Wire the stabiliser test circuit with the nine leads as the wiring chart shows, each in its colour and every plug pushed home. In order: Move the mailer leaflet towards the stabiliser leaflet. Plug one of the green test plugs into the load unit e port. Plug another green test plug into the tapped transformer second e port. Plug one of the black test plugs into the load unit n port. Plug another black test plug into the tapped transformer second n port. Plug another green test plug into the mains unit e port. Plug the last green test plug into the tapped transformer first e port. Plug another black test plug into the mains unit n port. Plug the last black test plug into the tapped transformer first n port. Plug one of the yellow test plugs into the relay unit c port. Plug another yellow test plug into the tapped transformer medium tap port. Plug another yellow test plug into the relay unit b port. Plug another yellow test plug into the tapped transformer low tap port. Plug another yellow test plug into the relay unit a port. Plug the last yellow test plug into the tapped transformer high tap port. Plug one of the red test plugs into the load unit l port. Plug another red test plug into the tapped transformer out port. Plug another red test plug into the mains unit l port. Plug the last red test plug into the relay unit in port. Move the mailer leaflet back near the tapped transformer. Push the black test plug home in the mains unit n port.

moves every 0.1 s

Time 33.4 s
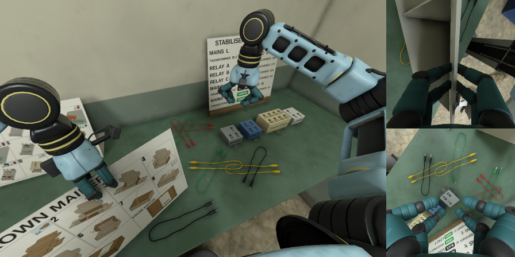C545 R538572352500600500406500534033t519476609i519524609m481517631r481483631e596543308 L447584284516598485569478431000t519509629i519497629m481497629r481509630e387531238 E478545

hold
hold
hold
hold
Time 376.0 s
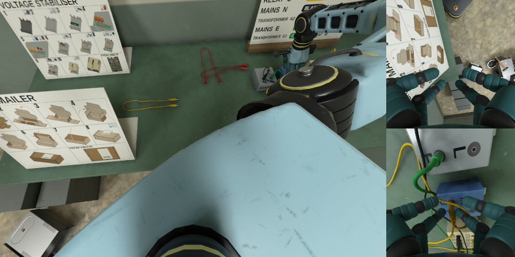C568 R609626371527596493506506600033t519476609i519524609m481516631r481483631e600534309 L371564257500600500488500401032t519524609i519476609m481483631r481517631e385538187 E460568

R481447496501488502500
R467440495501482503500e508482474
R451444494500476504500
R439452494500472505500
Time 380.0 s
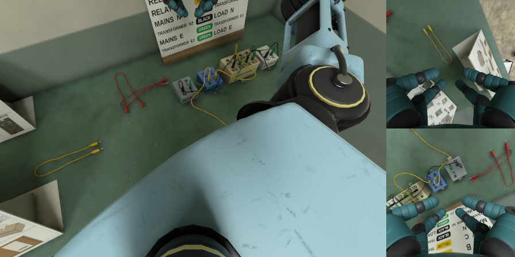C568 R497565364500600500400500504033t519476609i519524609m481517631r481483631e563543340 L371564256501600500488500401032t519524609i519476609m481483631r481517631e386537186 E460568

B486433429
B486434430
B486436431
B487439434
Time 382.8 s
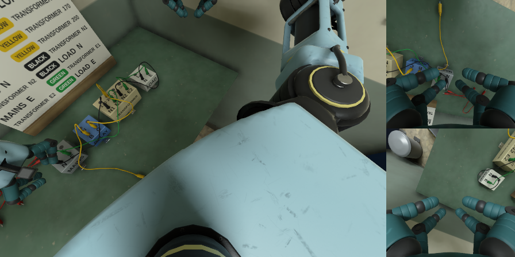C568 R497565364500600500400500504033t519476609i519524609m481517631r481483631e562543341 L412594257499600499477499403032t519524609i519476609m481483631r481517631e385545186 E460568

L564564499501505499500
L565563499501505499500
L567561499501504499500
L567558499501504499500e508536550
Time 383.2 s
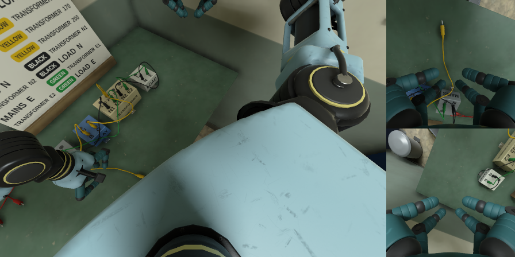C568 R497565364500600500400500504033t519476609i519524609m481517631r481483631e562543340 L431614257499600499472499404032t519524609i519476609m481483631r481517631e385554198 E460568

L561551498e512534547
L551541498501502499500
L534527498
L519514499501501499500
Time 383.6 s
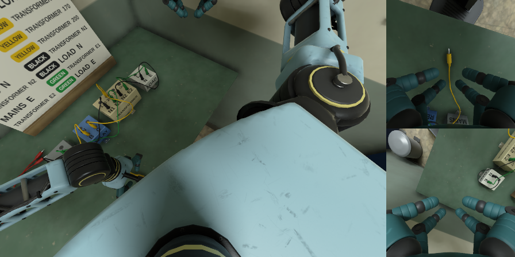C568 R497566364500600500400500504033t519476609i519524609m481517631r481483631e562543340 L448628257499600499470499405032t519524609i519476609m481483631r481517631e388564212 E460568

hold
hold
hold
hold
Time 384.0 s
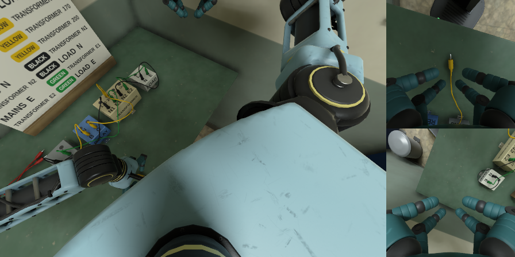C568 R497566364500600500400500504033t519476609i519524609m481517631r481483631e562543340 L450630258500600500469500405032t519524609i519476609m481483631r481517631e389566213 E460568

L509513496501498500500
L517525494501495499500
L520532493501494499500
L517532493500495499500
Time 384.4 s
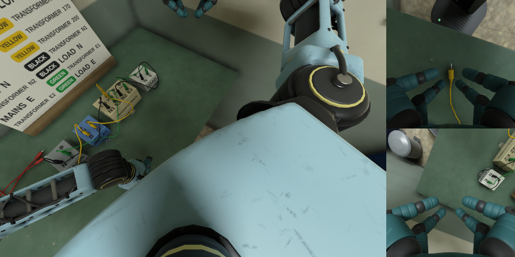C568 R497566364500600500400500504033t519476609i519524609m481517631r481483631e562543340 L454637256500600500474500404032t519524609i519476609m481483631r481517631e391570215 E460568

L511527495500497500500
L506521497
L502513498501499500500
hold
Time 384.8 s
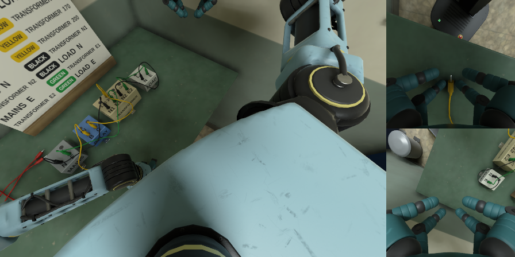C568 R497566364500600500400500504033t519476609i519524609m481517631r481483631e562543340 L456643256500600500476500403032t519524609i519476609m481484631r481517631e393574216 E460568

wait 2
Lm500500501r500501501
Lr500501502
Lm500499502
L500502499r500501502
L500501499
hold
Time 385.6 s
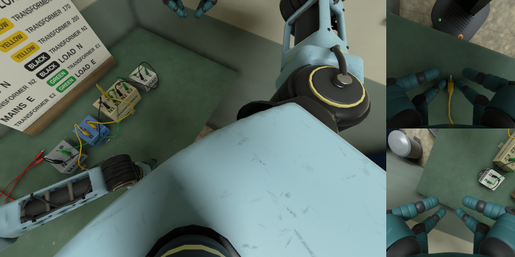C568 R497566364500600500400500504033t519476609i519524609m481517631r481483631e562543341 L456643256500600501476501403032t519524609i519476609m481484632r481516632e393574216 E460568

hold
Lm500508499r500492499
Lm500517493r500483493
hold
Lm500510495r500489495
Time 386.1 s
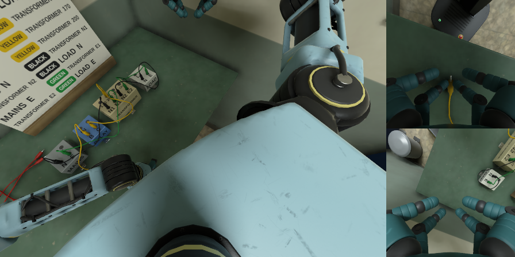C568 R497566364500600500400500504033t519476609i519524609m481517631r481483631e562543340 L456643256500600501476500403032t519524609i519476609m481489631r481511631e393574215 E460568

Lr500491496
Lr500491497
Lr500492497
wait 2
L501488501500498500500
L503478505500495500500
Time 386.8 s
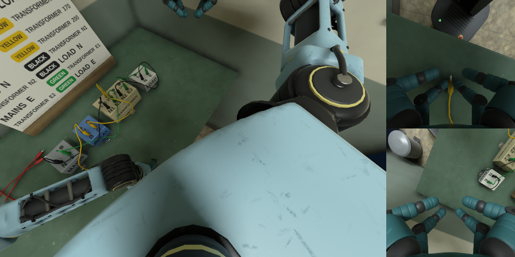C568 R497566364500600500400500504033t519476609i519524609m481517631r481483631e562543340 L457641256500600500477500403032t519524609i519476609m481489630r481512631e393574215 E460568

L504476518500482500500e502495515
L507482530500470500500
L519490539500464500500
L533496542500467499500
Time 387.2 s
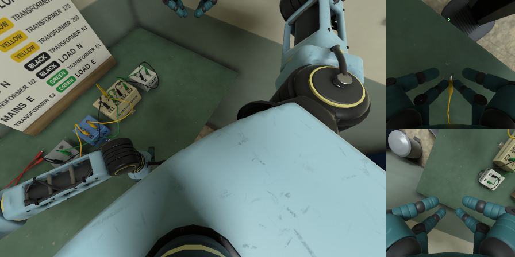C568 R497565364500600500400500504033t519476609i519524609m481517631r481483631e562543340 L460636266500600500506500400032t519524609i519476609m481489630r481512631e395574222 E460568

L541505537500477499500
L539513528501487500500
L523518516501494500500
L506518506
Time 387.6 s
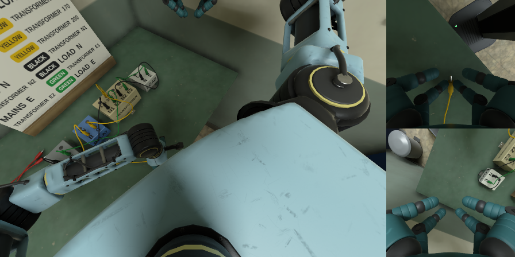C568 R497566364500600500400500504033t519476609i519524609m481517631r481483631e562543340 L470640274500600499522499402032t519524609i519476609m481489630r481512631e405580233 E460568

L496513500
hold
hold
hold
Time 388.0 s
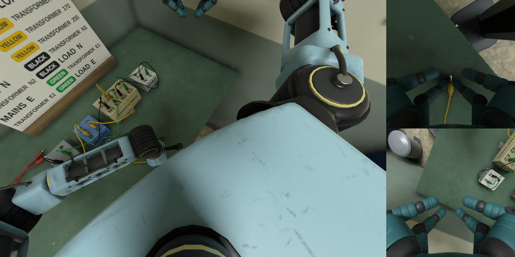C568 R497565364500600500400500504033t519476609i519524609m481517631r481483631e562543340 L469642275500600500522500403032t519524609i519476609m481489630r481512631e406581232 E460568

hold
hold
Lm500495500r500504500
Lm500491500r500507500
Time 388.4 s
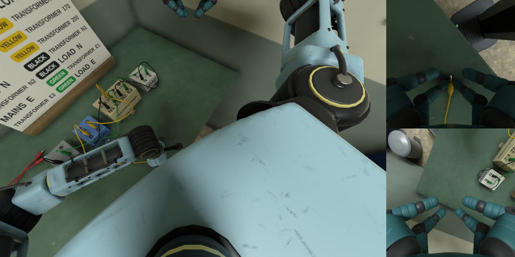C568 R497566364500600500400500504033t519476609i519524609m481517631r481483631e562543340 L469642274500600500522500403032t519524609i519476609m481488630r481513631e405581232 E460568

Lm500492499r500508500
Lm500494500r500505500
Lm500500501r500499500
Lm500503501
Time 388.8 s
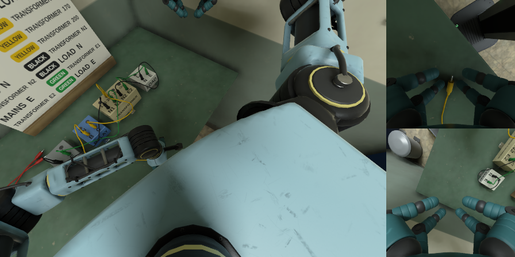C568 R497566364500600500400500504033t519476609i519524609m481517631r481483631e562543340 L469642274500600500522500403032t519524609i519476609m481481630r481519631e405581232 E460568

hold
hold
hold
L498498498503502486500
L496496496505505472500
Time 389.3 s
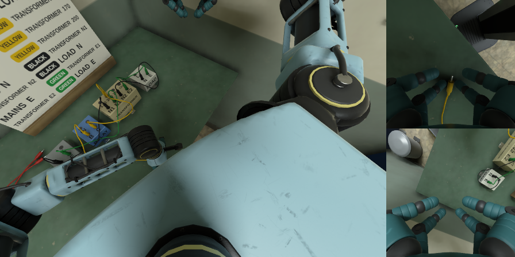C568 R497566364500600500400500504033t519476609i519524609m481517631r481483631e562543340 L469642274503600501522500402032t519524609i519476609m481484631r481516631e404581231 E460568

L490494495507507461500e465495437
L485494495508507456500e469494432
L482495496507507454500m500500501
L480497498507506453500m500500502
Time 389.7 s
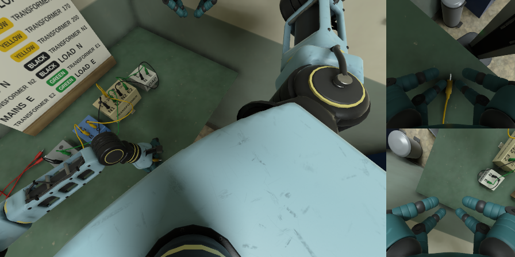C568 R497565364500600500400500504033t519476609i519524609m481517631r481483631e562543341 L467640273545589504513498401032t519524609i519476609m481485630r481516631e395580211 E460568

L479499500506505453500
L478501501506503453500m500499502
L478504500505501452500m500498501
L479506500505499454500m500496501
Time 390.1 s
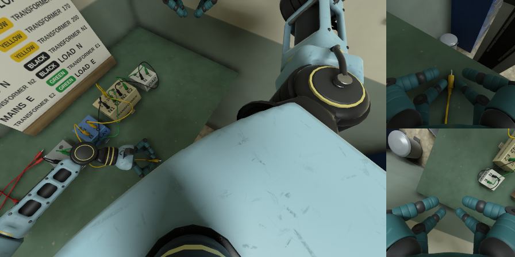C568 R497565364500600500400500504033t519476609i519524609m481517631r481483631e562543341 L461639273583555505506499400032t519524609i519476609m481486632r481516631e396584200 E460568

L485505500504498466500m500495500
Lm500495499
Lm500496498
Lm500498498r500499501
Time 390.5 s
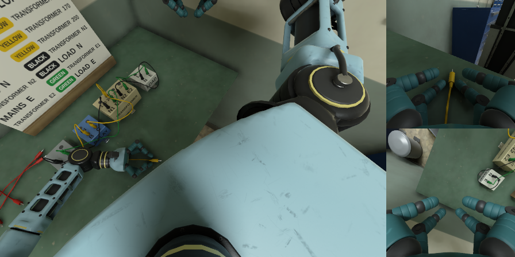C568 R497565364500600500400500504033t519476609i519524609m481517631r481483631e562543341 L458640273596528508508501400032t519524609i519476609m481482631r481516631e401590200 E460568

L500501499m500500498r500498501
Lm500503499
Lm500505501r500497501
L501499499m500503501
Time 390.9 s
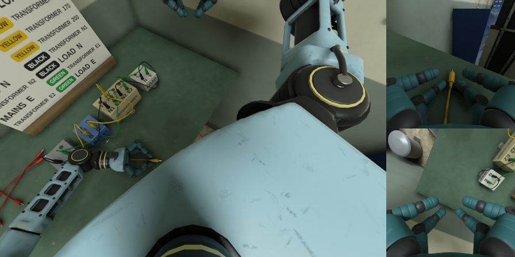C568 R497565364500600500400500504033t519476609i519524609m481517631r481483631e562543341 L458640273596528508508500400032t519524609i519476609m481484630r481515632e401590200 E460568

L501498499500501500500r500497499
Lm500500501
Lr500499497
Lr500501499
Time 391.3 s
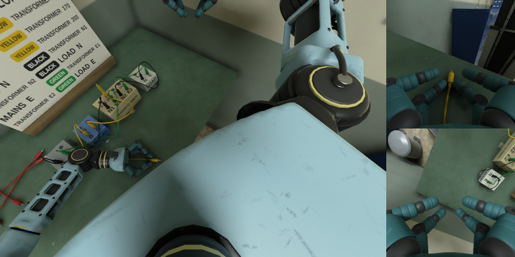C568 R497565364500600500400500504033t519476609i519524609m481517631r481483631e562543340 L458639273596528507507500400032t519524609i519476609m481485631r481513631e401590200 E460568

Lr500502500
Lr500502501
L499500499499503500500r500502501
L498499499498508501500
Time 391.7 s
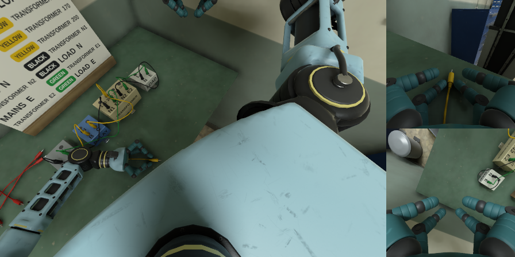C568 R497565364500600500400500504033t519476609i519524609m481517631r481483631e562543340 L458639273596528507507500400032t519524609i519476609m481485631r481514631e401590200 E460568

L498500499498509501500
L499502500
hold
hold
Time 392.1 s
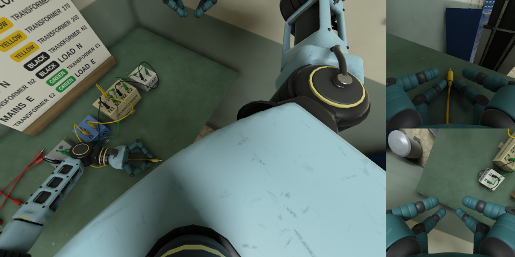C568 R497565364500600500400500504033t519476609i519524609m481517631r481483631e562543340 L457639273596529499499498400032t519524609i519476609m481485631r481515631e401590204 E460568

L501501498500501500500
Lm500499500
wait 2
L501499499m500499500
L501498499
L500498499501501500500
